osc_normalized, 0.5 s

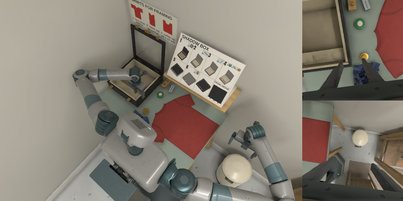R 480 -376 279, 0 0 -100, 1 -100 0, 128. L 450 406 167, 0 1 -100, -1 -100 -1, 64. Base. Camera -76 -301 1565, 33 37 -87, 63 -77 -9

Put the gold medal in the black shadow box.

[0.001, -0.002, -0.001, 0.000, 0.000, 0.000, -1.00, -0.096, -0.277, -0.094, 0.005, 0.009, 0.001, -0.05, 0.000, 0.000, 0.000]
